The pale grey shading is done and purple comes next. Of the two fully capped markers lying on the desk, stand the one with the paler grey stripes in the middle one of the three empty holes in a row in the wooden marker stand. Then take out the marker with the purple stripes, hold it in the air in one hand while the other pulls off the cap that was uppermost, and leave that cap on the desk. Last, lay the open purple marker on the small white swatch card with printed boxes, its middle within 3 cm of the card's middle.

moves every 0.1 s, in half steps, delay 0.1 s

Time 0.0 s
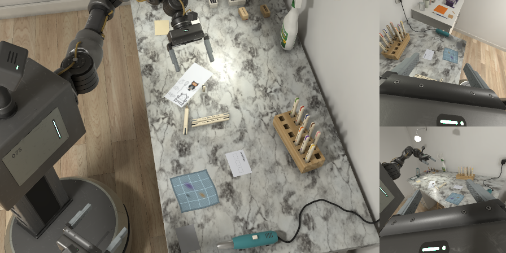C557 R451791372556507583583496444110e369830304 L509800508531550419407498463110e431790586

hold
R500496500 L500496500
R500484500e500484500 L500484500e500484500
R500470500e498468501 L500468500e500468500
R498456501e500456500 L500456500e500456500
R498448501e504452498 L497448499e502454499
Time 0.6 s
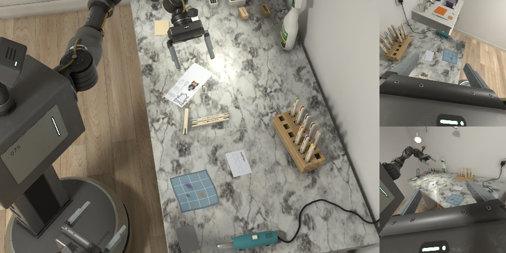C557 R451786372556507583583496444110e369827304 L509795508531550419407498463110e431786586

R499448498e504452498 L499448498e502456499
R501456497e502456499 L500456500e500456500
R500462500e498460501 L500462500e500460500
R500458500e500458500 L500458500e500458500
R500458500e500458500 L500458500e500458500
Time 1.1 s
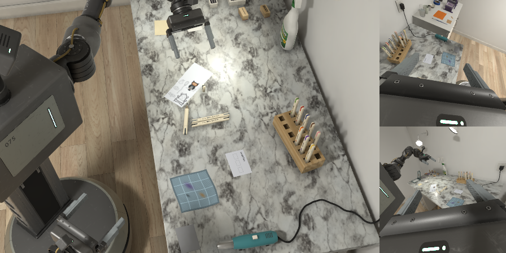C557 R451774372556507583583496444110e369814304 L509782508531550419407498463110e432774586

R500460500e500460500 L500460500e500460500
R500462500e498462501 L500460500e500460500
R498470501e495466503 L500468500e498462501
R498482501e495478503 L500482500e496474500
hold
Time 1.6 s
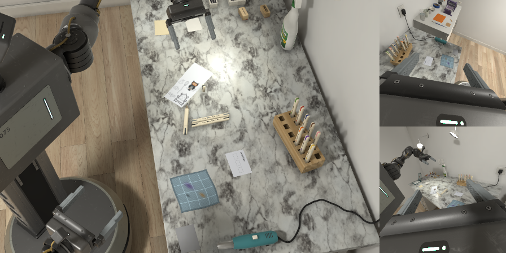C557 R451764372556507583583496444110e369804304 L509773508531550419407498463110e431763586

hold
hold
hold
L500502500
L507512501502494504500
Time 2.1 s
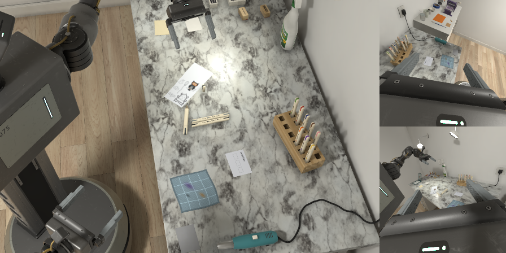C557 R451764372556507583583496444110e369803304 L509773508531550419407498463110e431762586

L517528503505484506494
L533552504509472514500
L547574506511462519489
L553588508513456523500
L556592511515452522495e544496495
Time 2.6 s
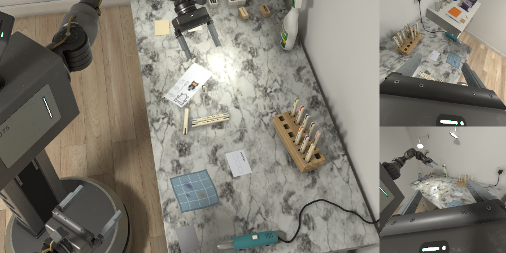C557 R451764372556507583583496444110e369803304 L517786509542559431418491443099e434761586

L556596511516450524500e560496487
L553596510516450524494e571496482
L542596509514452520500
L525596506514452515495
L503598501511454510500
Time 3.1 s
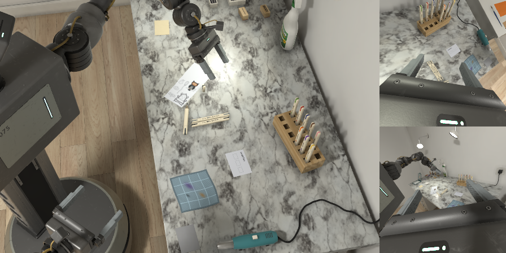C557 R451764372556507583583496444110e369803304 L531812512552576462454487412083e449760582

L483598497510458506494
L471598494509460505500
L467600491508460503494
L467600491507460501500
L466598494508460503493
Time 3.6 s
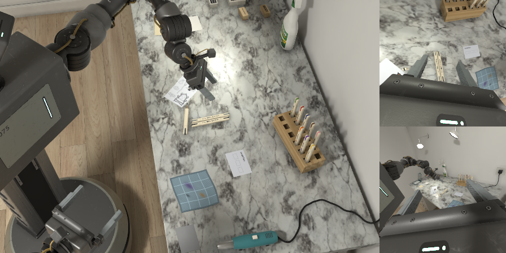C557 R451764372556507583583496444110e369803304 L525839510558581490492493401071e464761575

L466594494508462503500
L471588494507466501500
L478564495505474502500
L485540496503482501500
L493518499503490501500
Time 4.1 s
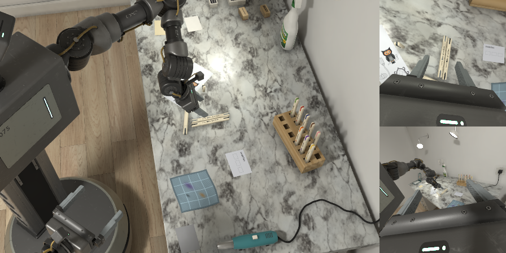C557 R451764372556507583583496444110e369803304 L518860509556582511521499402064e486772557

hold
hold
L501500502
hold
hold
L504506503500500500495
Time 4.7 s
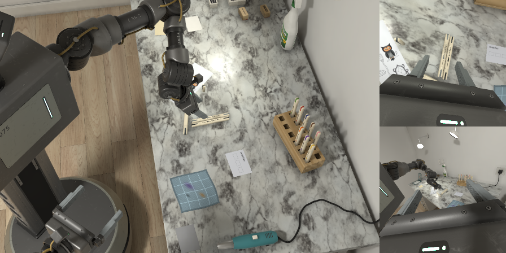C557 R451764372556507583583496444110e369803304 L517862509555582514524500403064e489775553

L510514506500500500486
L518524509
L523530511500500500483
L524532513
L522530514
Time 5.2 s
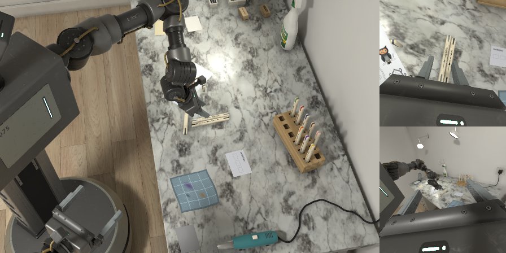C557 R451764372556507583583496444110e369803304 L521867511555582514524500403039e487775556

L518526509
L513524505
L507518501e503502496
L504512498e505500496
L502504490e507502492
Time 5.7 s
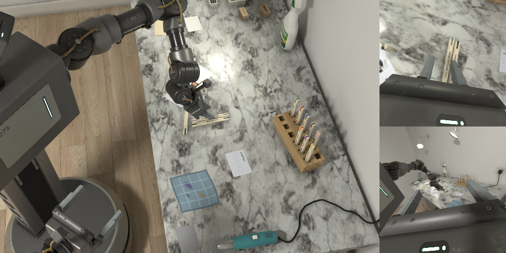C557 R451764372556507583583496444110e369803304 L525874513555582514524501403040e486776556

L501502484e512508488
L505502478e516510482
L507502477e518508482
L506500484500500500500
L500496491500500500489
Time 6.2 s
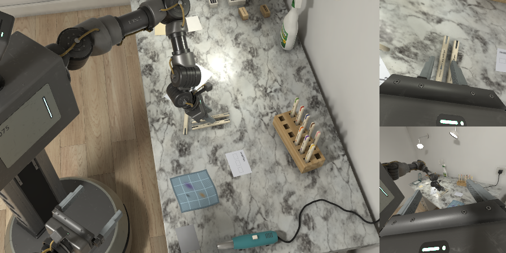C557 R451764372556507583583496444110e369803304 L526874509556582514524500403039e489777553

L496490500
L494486507500500500481
L493488508
L494492505
L497496504
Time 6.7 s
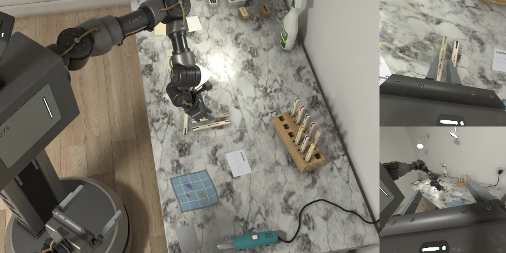C557 R451764372556507583583496444110e369803304 L525872509556582513524500403021e489777553

hold
hold
L498506501
L498510501
L500516500
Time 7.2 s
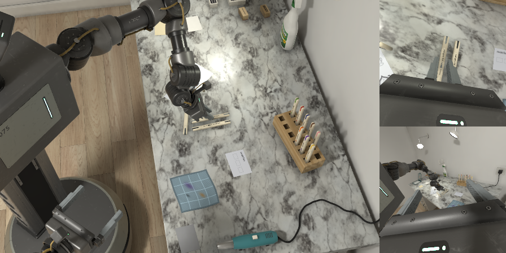C557 R451764372556507583583496444110e369803304 L525872509556582514524500403021e489776554

L502520499
L500520500
L498514501
L500506500
hold
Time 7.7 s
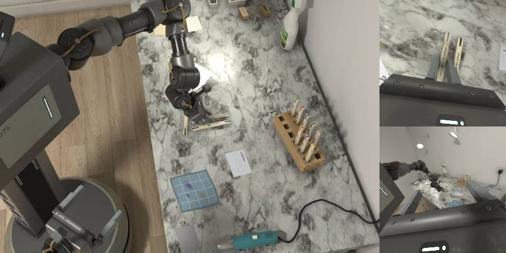C557 R451764372556507583583496444110e369803304 L525877509556582514524500403021e489778553

hold
L500500500500500500480
hold
hold
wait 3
L498490501499498498500
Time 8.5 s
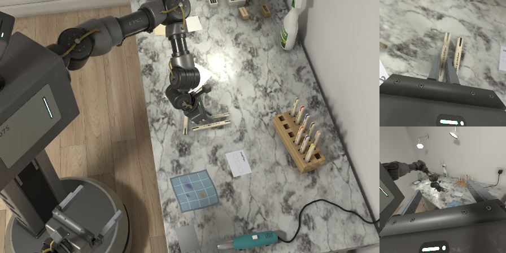C557 R451764372556507583583496444110e369803304 L525877509556582514524500403015e489778553

L500480500496494497500
L510466498489484496500
L522454496483474492500
L539450495474462488500
L557452490468452484500
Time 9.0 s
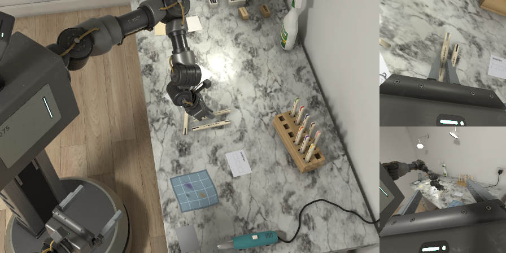C557 R451764372556507583583496444110e369803304 L527870509557581514534492406015e489776554

L570454489465444483500
L575456486463442482500
L575458485460442481500
L570460484459442479500e522494476
L566462486458444478500e518494474
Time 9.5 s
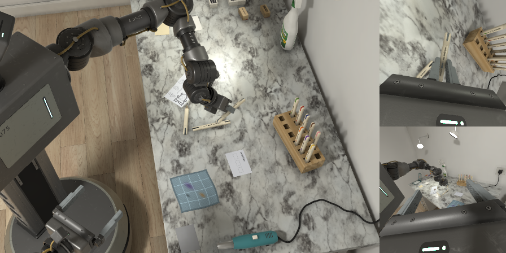C557 R451764372556507583583496444110e369803304 L545858506561577517570457442015e492775549

L566462484458444478500
L563464483457444479500
L561466484457446479500
L558470483456446477500
L552474484456448477500
